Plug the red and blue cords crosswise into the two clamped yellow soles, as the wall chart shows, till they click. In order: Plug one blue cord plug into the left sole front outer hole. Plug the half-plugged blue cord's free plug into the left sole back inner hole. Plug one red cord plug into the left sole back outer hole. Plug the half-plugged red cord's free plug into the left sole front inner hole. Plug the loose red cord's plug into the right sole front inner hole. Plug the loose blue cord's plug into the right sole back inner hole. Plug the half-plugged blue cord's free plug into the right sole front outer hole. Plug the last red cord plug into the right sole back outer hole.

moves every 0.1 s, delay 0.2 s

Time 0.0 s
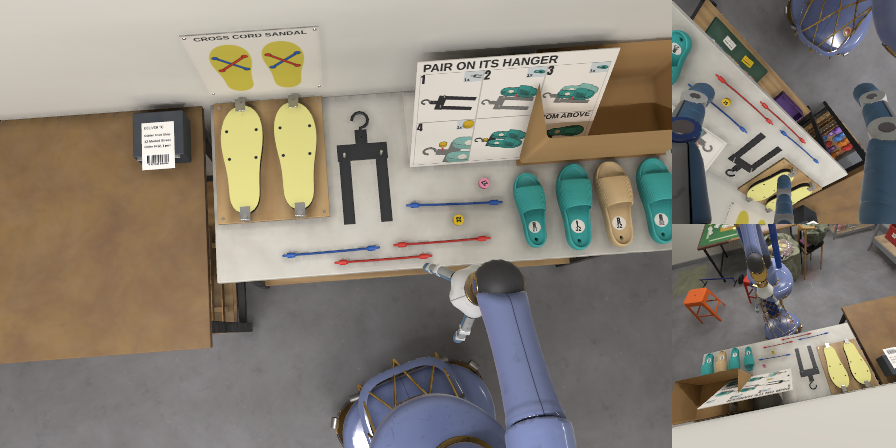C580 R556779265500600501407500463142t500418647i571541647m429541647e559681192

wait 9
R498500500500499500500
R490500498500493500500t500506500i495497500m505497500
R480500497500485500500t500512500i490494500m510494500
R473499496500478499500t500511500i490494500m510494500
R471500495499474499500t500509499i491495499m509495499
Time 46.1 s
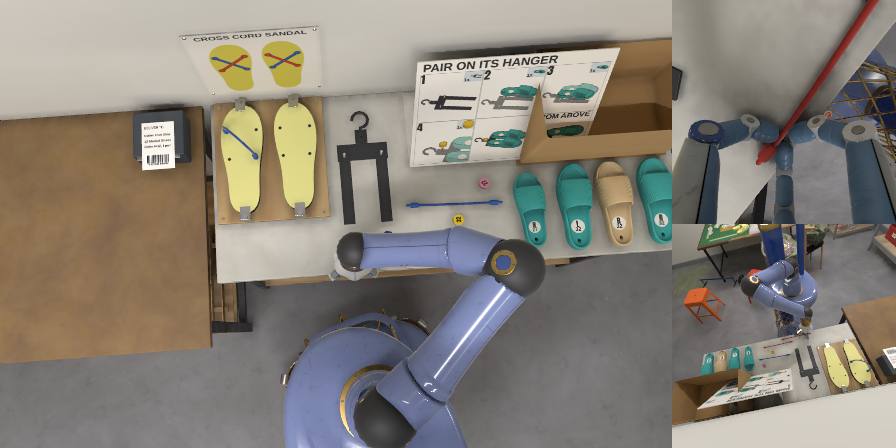C580 R506849287500600500506500400011t500486632i511507632m489507632e568736273

R500496499t500503498i495496497m504497497
R500488500t500505497i492495495m507495495
R500476500t500505498i493496496m505496497
R500468500t500502499i496498498m502498499e504478485
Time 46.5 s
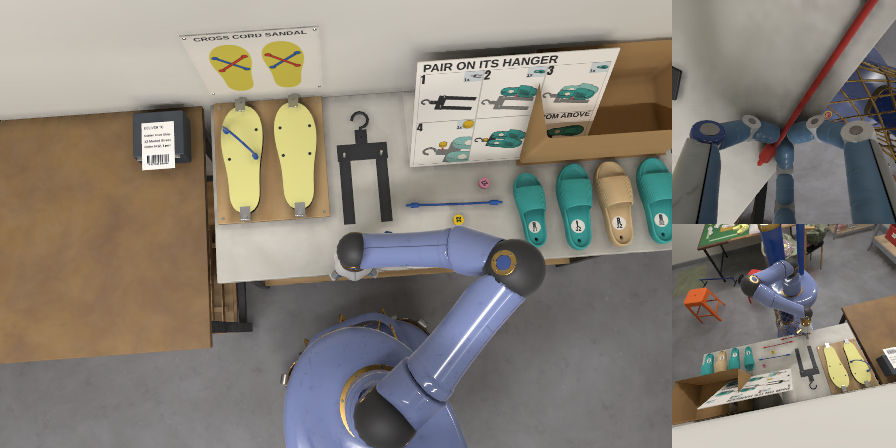C580 R506849287500600500506500400008t500487632i511506632m491506632e568736272

R500467500t500503498i496497497m503497498
R500471500t500504498i495497497
R500483500m504496497
Rt500505497i494496496m505496496
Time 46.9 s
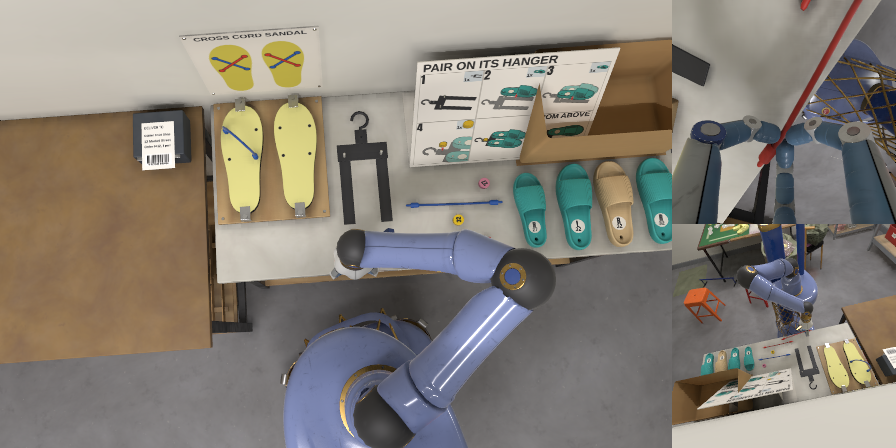C580 R506837287500600501506501400006t500487632i508506632m492505631e569727267

Ri495496497m505496497
R500500500t500503498i498497498m502498498
Rt500503499i499498499m502498499
hold
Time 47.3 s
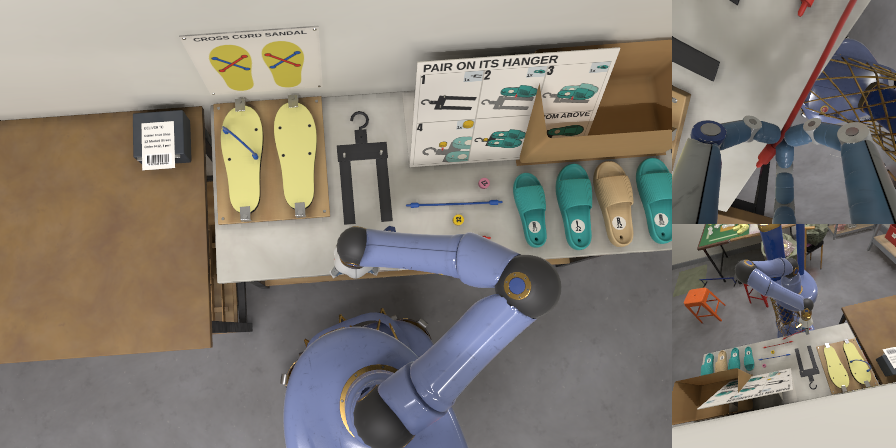C580 R506832287500600500506500400005t500487632i507505632m493505631e569724265

hold
Ri498498498
hold
R499497506502496497500
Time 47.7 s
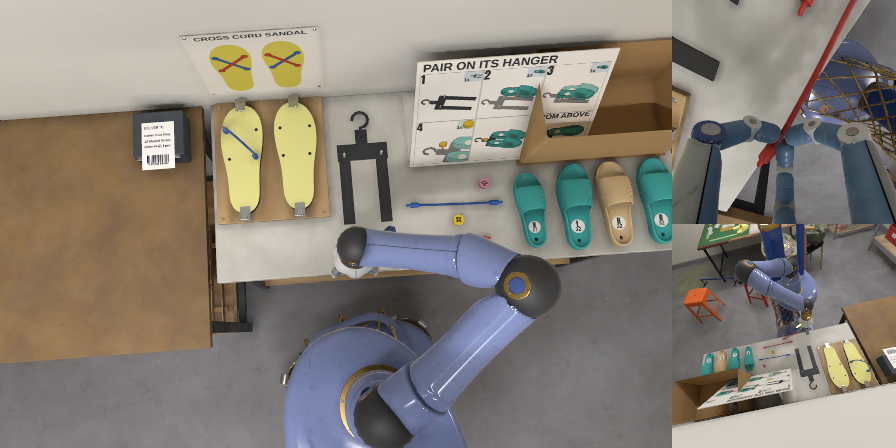C580 R506832287500600500506500400005t500487633i508506632m492505632e569724265

R498493515506491492500
R494490523510485488500e472488515
R488489527512481486500e464489519
R480490527513478485500i498497498e458491521
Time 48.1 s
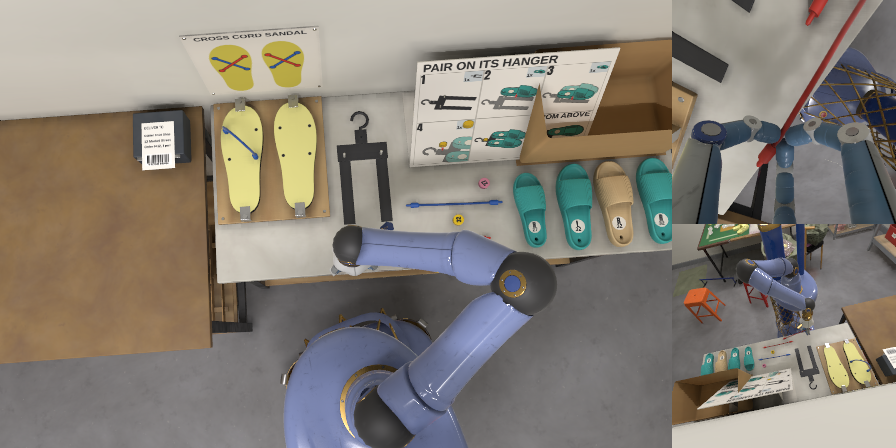C580 R505831290505600504512503401005t500487633i507506632m492505632e566722266

R472492523512476486500t500504498i497497498m503497498e454495522
R467494519512474487500t500505497i496496497m504497497e454498520
R466496516511474487500i495496496m505496496e455501518
R465498514511474487500t500506497i495495496e455503516
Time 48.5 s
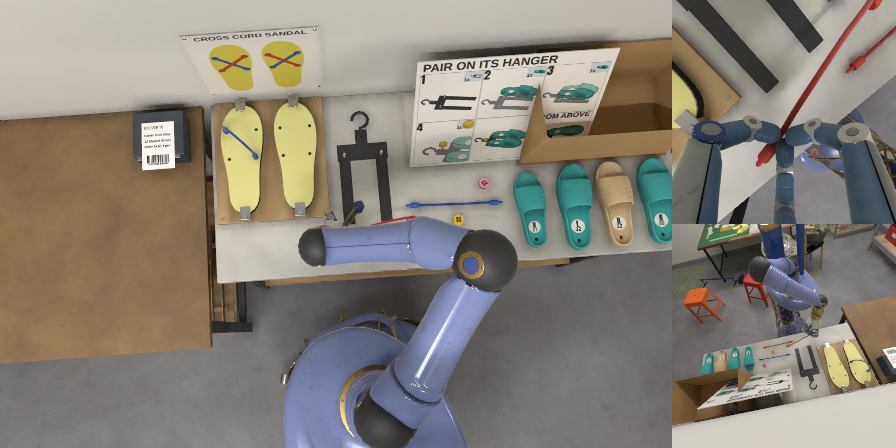C580 R498827301521595524543513411005t500487633i507506632m493505632e550719275

R465498515511474488500t500506496i494495495m506495495e457504513
R465497515511475488500e458505511
R464497515512475488500e459506508
R463497515513475488500e460507506
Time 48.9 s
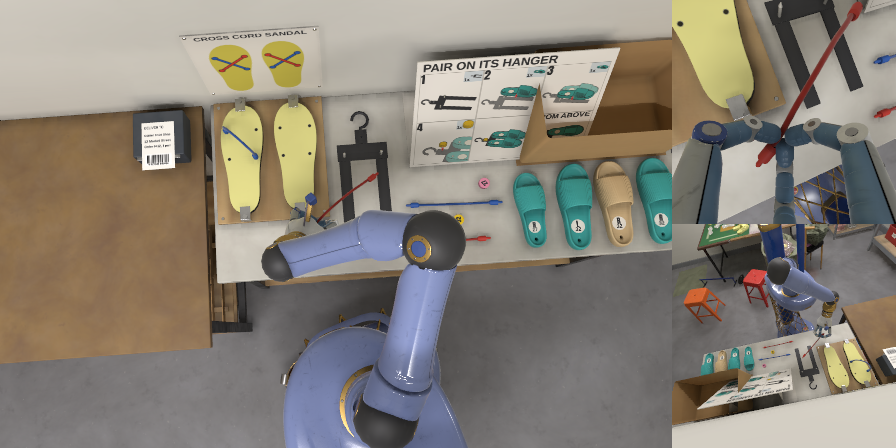C580 R484826309524585547575514436004t500488633i507506632m493505632e531720282

R463498516513475488500m506496496e462509504
R462498517513476487500e463509503
R461498517514476487500e464511502
R460497517515476487500e466511501
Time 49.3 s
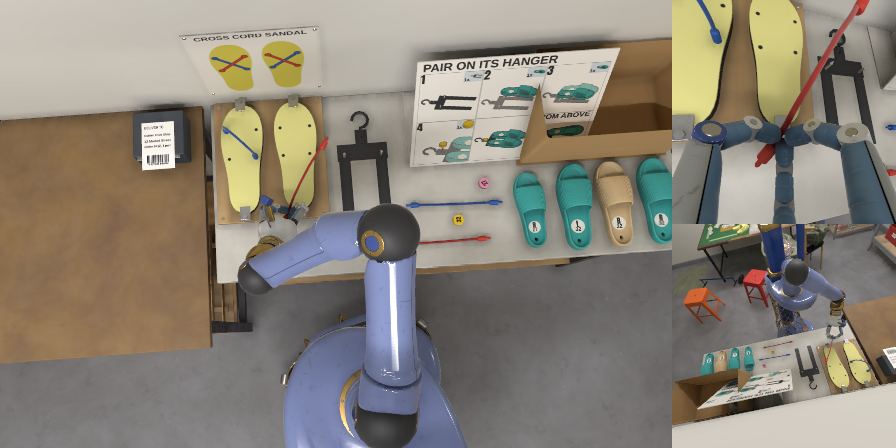C580 R468824316518571568595507468004t500488633i507506632m493505631e515723284

R459497518515476487500
R457498520516477487500
R456498522517478488500i495495496
R457501528518480489500t500506497m505496497
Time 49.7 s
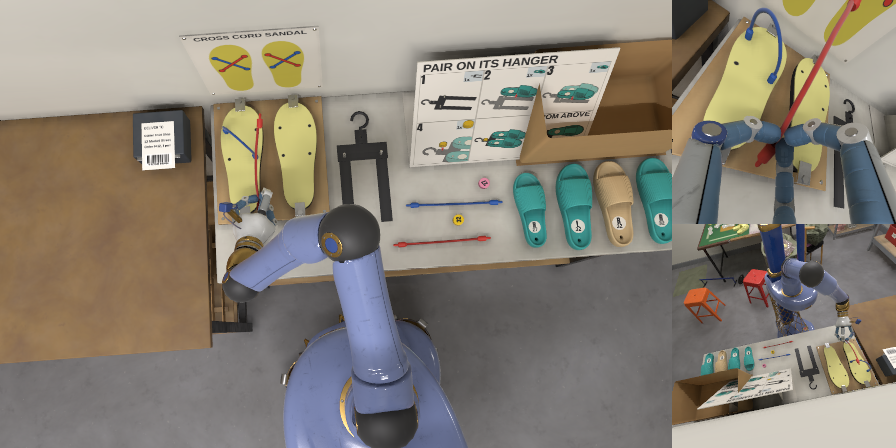C580 R451822324504554584600490501004t500488633i507506632m493505631e500727285

R461505537518483489500i495496496
R471510543517488492500m504497497
R483513544514494496500t500505497i496496497
R492512538509498499500i497497498m503497498
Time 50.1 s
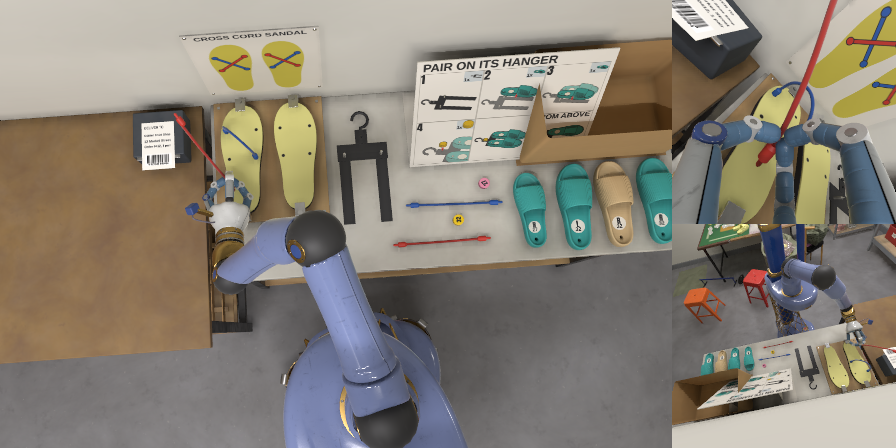C580 R433822336487532594592469523003t500488633i507505632m493505632e487735284

R496509528505499501500t500504497i498497498m502498498
R499506516t500504498m501498499
R501503507t500503498i499498499
hold
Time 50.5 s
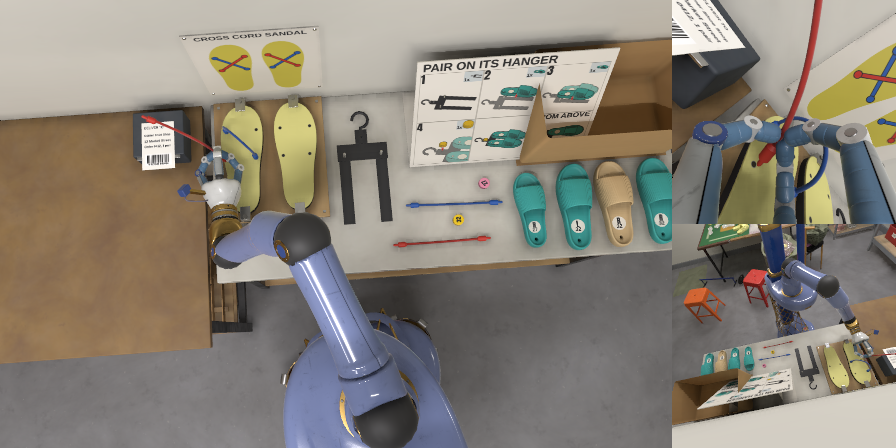C580 R427826353483518597590463523003t500488633i507505632m493505632e482747286

hold
Ri500498499
hold
hold
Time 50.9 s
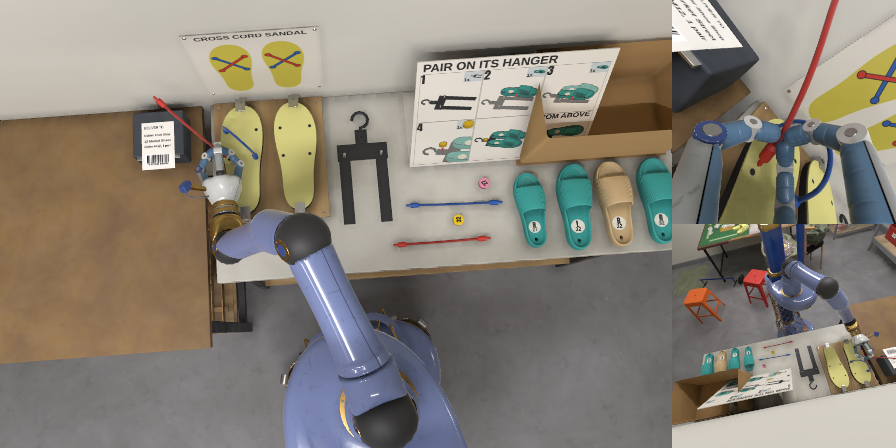C580 R427827353483518597590463523004t500488633i507506632m493505632e482748286

R501500500
Ri499498499
R501500500
hold
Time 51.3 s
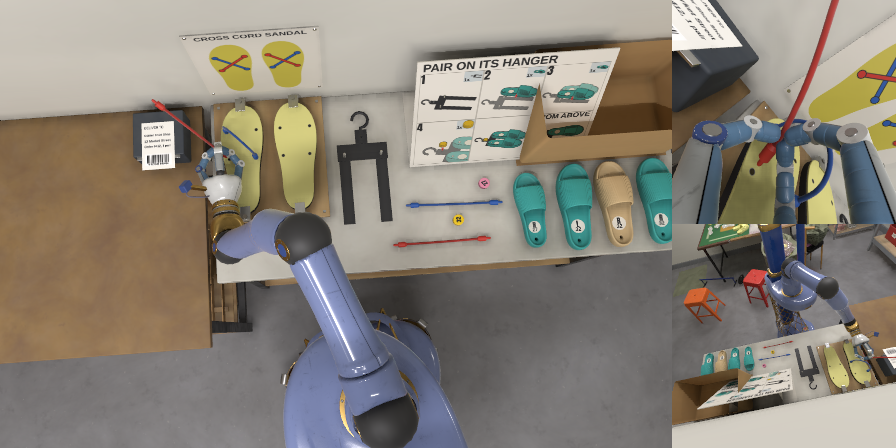C580 R427827353483518597590463523004t500488633i507506632m493505632e482748286

hold
hold
hold
hold
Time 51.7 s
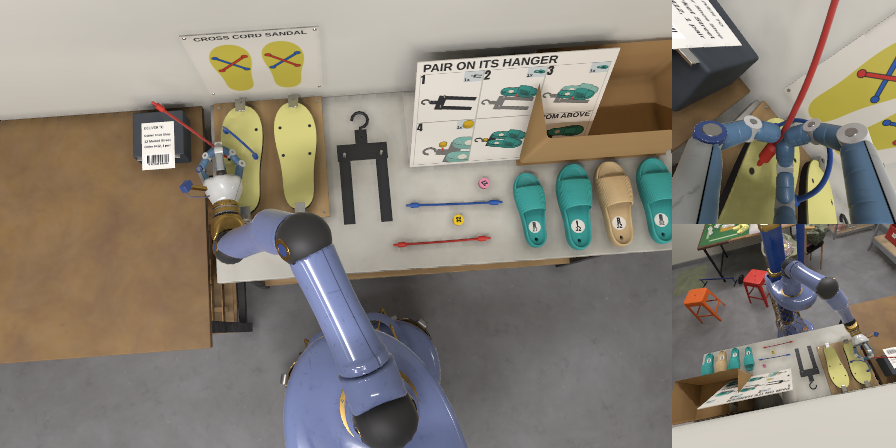C580 R427827354483518597590463523004t500488633i507506632m493505632e483748286

hold
hold
hold
hold
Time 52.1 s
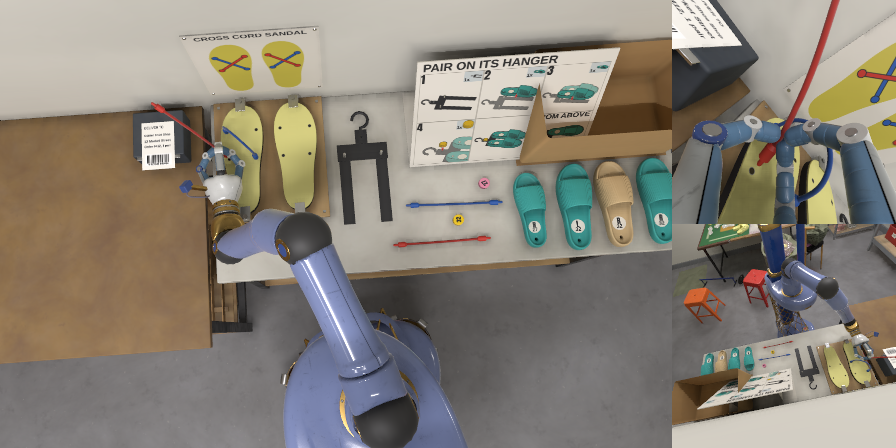C580 R427827353483518597590463523004t500488633i507506632m493505632e483748286

R501504499
R501507498
R502507498e501507502
R502505500e501507502
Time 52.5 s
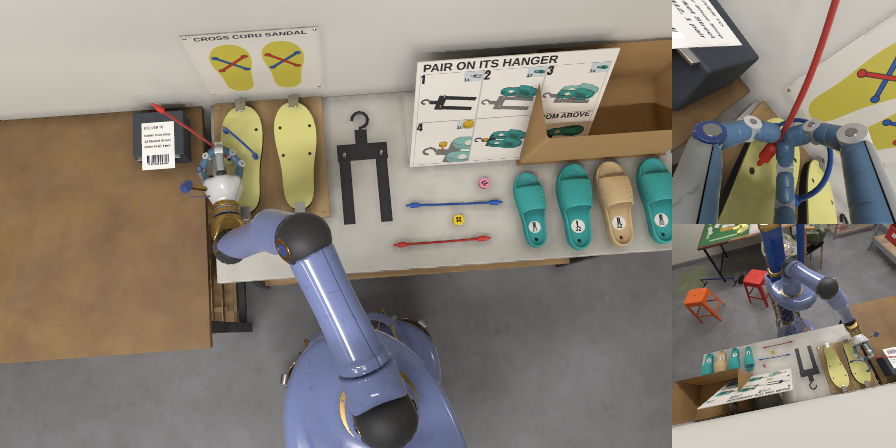C580 R428828353483518597590463523004t500488633i507506632m493505632e482749286

R502504501e502505502
R502504501
R502503501
R502503501
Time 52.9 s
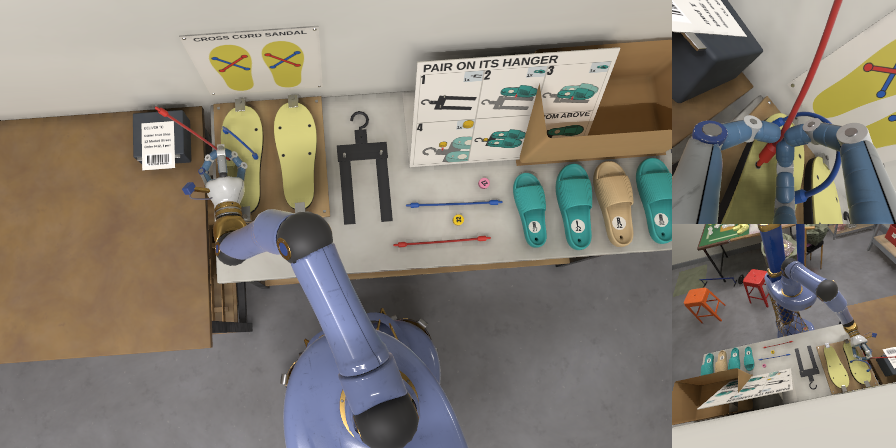C580 R428830353483518597590463523004t500488633i507506632m493505632e483751287

hold
hold
hold
hold
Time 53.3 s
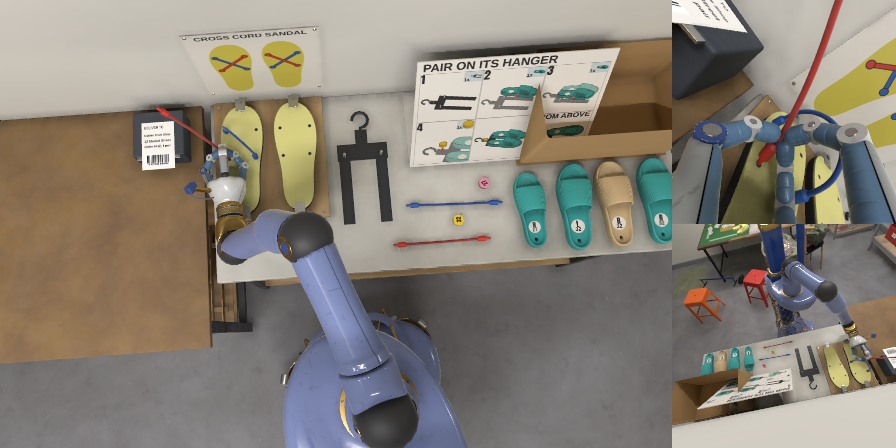C580 R429831354483518597590463523004t500487633i507506632m493505632e483751287

hold
hold
hold
hold
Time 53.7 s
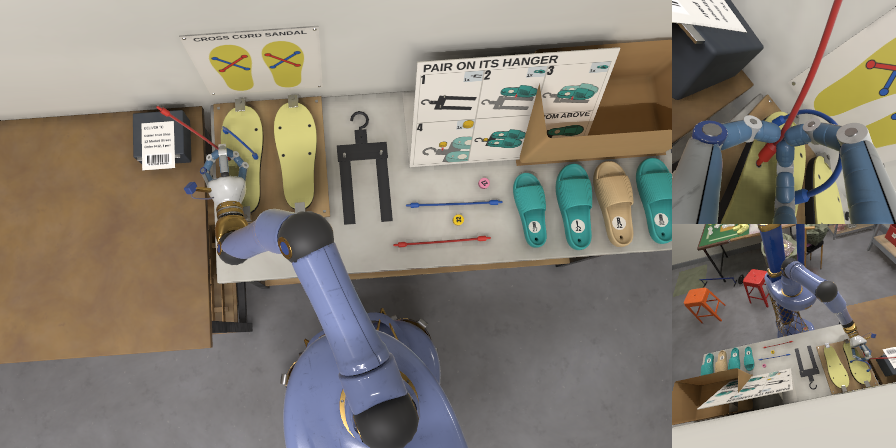C580 R429831354483518597590463523004t500488633i507506632m493505632e483751287

R503501497499500497500
R505501494499499495500
R506500493498499494500
R506501493498499494500
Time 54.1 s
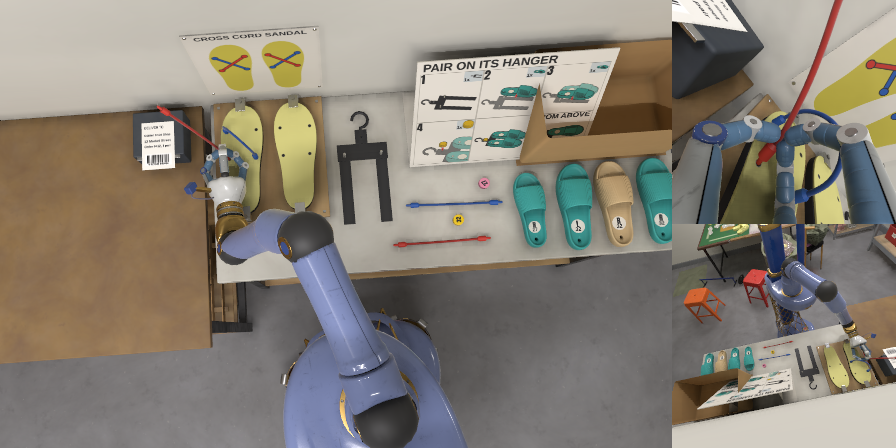C580 R429831353483519597589461523004t500487633i507506632m493505632e483750287

R504503496m501498499
R502505498499500498500
R501507499497500497500
R500507499495499496500
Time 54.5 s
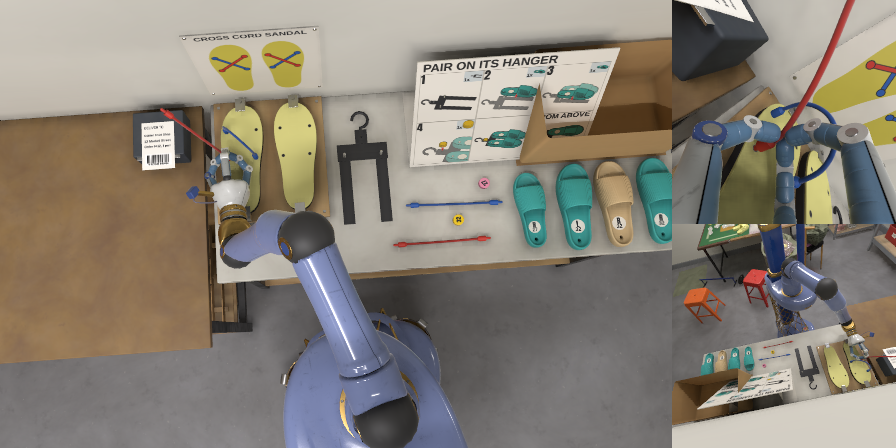C580 R431831351483521596586456525004t500487634i507506632m493505632e484748287

R500507499494499495500
R501508500494499495500i497496498m501498499
R501509500495499497500
R501510500t500503498
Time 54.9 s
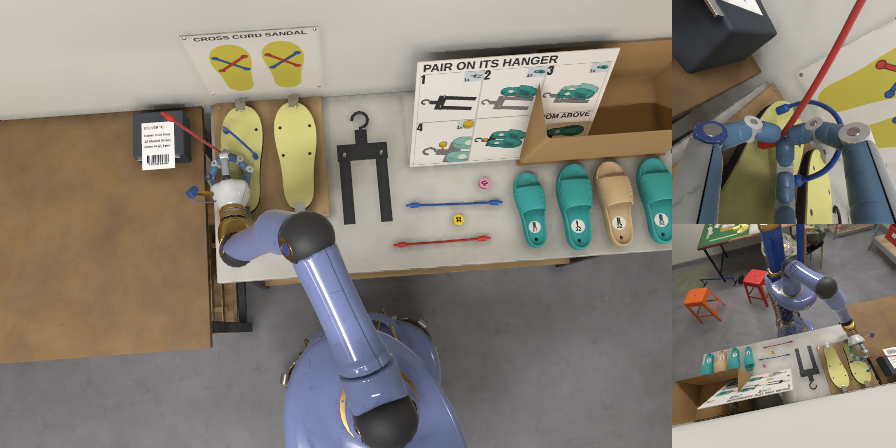C580 R431833351483527595584454528005t500488633i509507633m494505632e484747287

hold
R501506500
R501506501
hold
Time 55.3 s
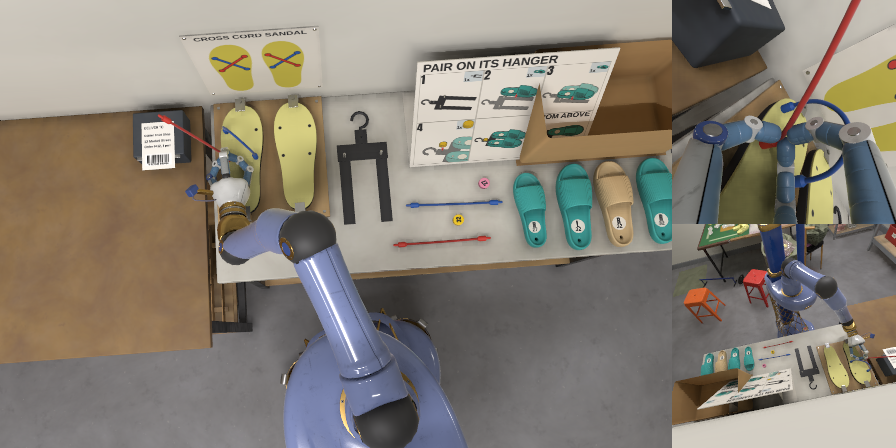C580 R431834351483530594583453530005t500488633i509507633m494506631e484746287

R501502501i495496497m501497499
R501498501t500504498
R501497501i495495497
Ri495496497
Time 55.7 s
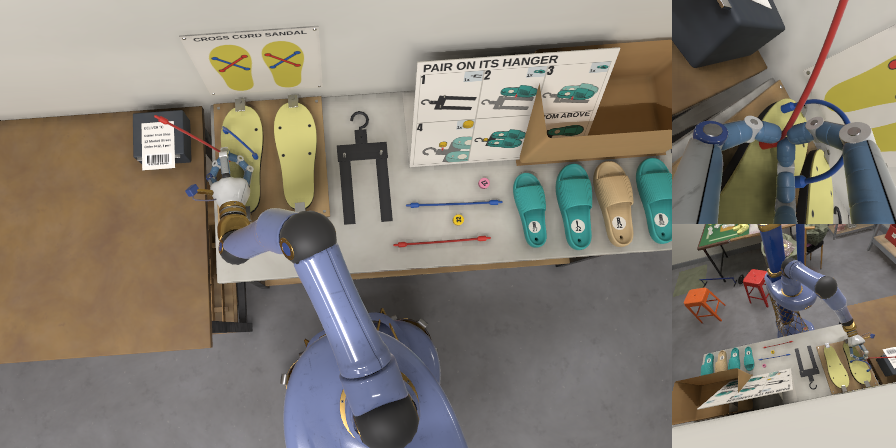C580 R431834351483531594583453530005t500488633i509507633m494505631e484746287

R500500500t500503498i496496498
Rm501499499
Ri497497498m500499500
Rt500503498
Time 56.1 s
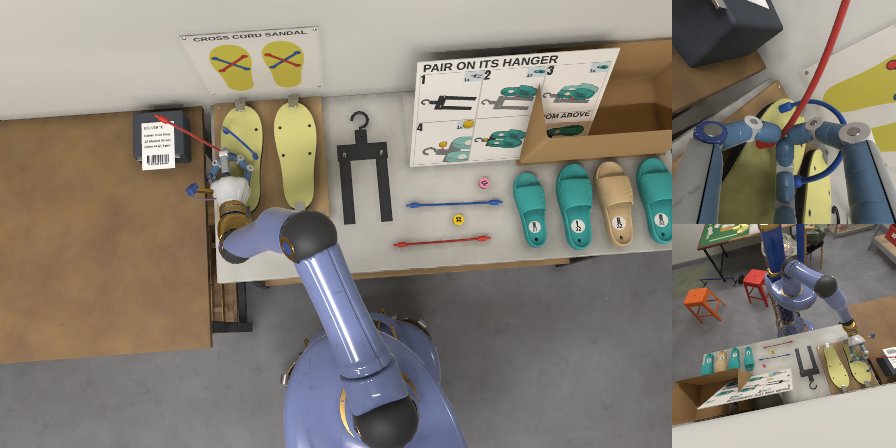C580 R431833351483531594583453530005t500488634i509507633m494505632e485745286

hold
Ri498497499
Rt500502498m499499500
hold
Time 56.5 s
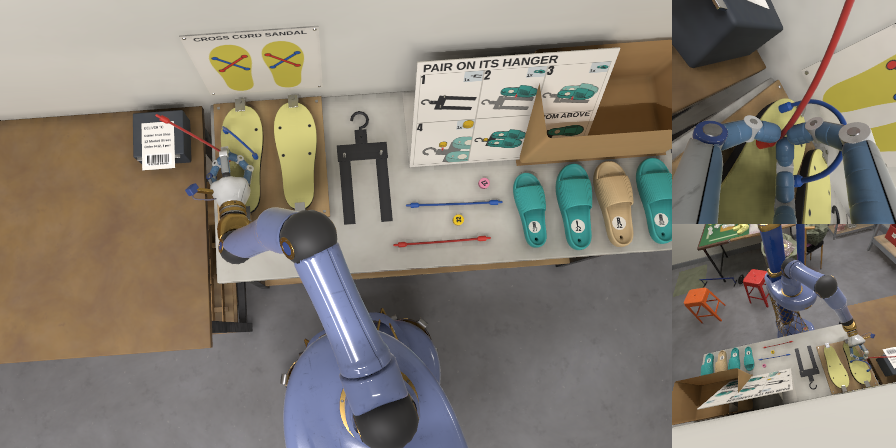C580 R431833351483531594583453530005t500488634i509507633m494505632e485745286

hold
Rt500504498i497497498m501499499
Rt500505497i496496497m502498498
Rt500504498m501499499
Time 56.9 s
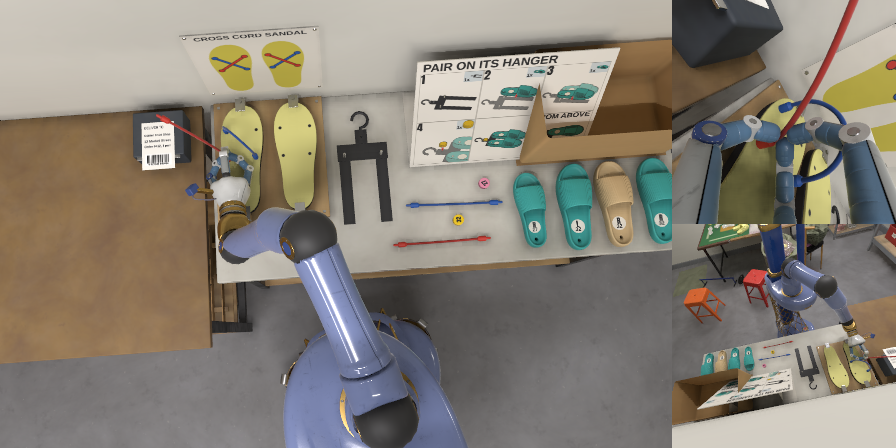C580 R431833351483531594583453530005t500487634i509507633m494505632e485745286

R500499501t500498499i502499499m496501500
R500498500t500492499i509503500m489505501
R500498500t500489500i512505500m486507501
Rt500490500i513505501
